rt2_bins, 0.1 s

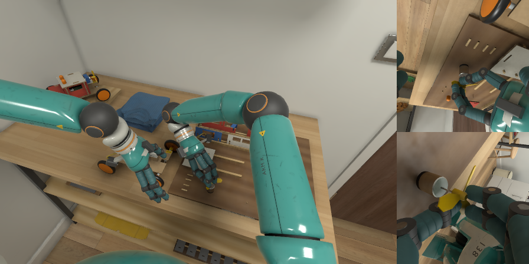R 407 -130 68, -64 -50 -58, -36 -47 80, 2, tips 0 -10 145, 12 10 147, -12 9 147. L 387 5 127, 7 -44 -90, 99 10 2, 120, tips 0 69 145, 12 -68 147, -12 -67 147. Base. Camera 63 -92 621, 71 0 -71, 3 -100 3

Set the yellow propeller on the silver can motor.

0 128 128 127 128 128 128 255 128 128 128 128 128 128 128 128 128 128 128 128 128 128 128 13 128 128 128 128 128 128 128 128 128 128 128 128
